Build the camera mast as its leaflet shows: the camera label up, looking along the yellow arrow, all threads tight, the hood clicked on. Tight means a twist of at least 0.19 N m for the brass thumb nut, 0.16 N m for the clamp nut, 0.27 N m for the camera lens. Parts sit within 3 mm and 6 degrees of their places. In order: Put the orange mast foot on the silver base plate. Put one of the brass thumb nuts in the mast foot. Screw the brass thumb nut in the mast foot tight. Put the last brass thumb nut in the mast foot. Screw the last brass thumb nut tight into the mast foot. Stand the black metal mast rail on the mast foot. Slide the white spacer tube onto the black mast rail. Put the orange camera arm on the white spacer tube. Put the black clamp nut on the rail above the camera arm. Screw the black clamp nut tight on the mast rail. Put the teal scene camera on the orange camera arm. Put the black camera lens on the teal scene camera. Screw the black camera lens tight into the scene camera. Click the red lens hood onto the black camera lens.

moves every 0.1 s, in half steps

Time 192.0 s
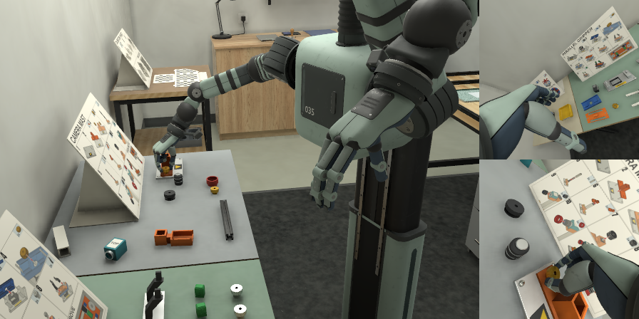C525 R432669606500600500413500450010t513524605i513555605m506536557r492534551e513590619 L531566376501600500587500549081t513510603i518411604m503411605r489410602e547502446

R502498498500502500500t502525491i503479492m500500497r500500498
R502498498500508500500t504535483i506469484r500500498e508512497
R502498498500514502500t504536482i506468483m500501498
R500496498500518502500r500501498
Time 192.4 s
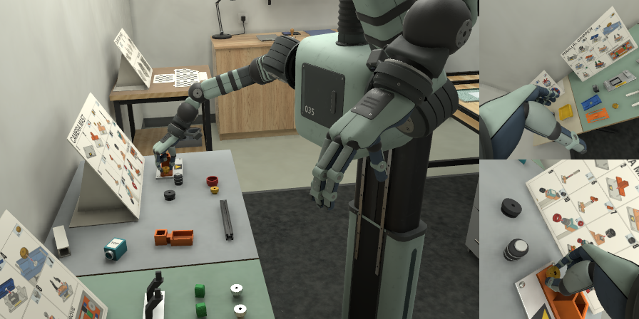C525 R432669606500600500411500455009t513524604i513555605m506537554r492534549e515592619 L531566376501600500587500549081t513510603i518411604m503411605r489410602e547502446

R500496498500524500500m500501499
R500498498500526500500
R500498498500528500500
R500496498500528502500t507535482r500501499
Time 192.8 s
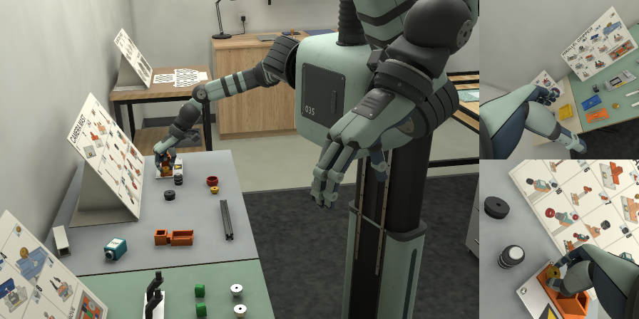C525 R432669606500600500404500473009t510525604i514554605m506538553r492535548e518594618 L531566376501600500587500549081t513510603i518411604m503411605r489410602e547502446

R500496500500526502500
R500496500498522500500t510535482
R500496500498518500500e507514495
R500496500500518502500
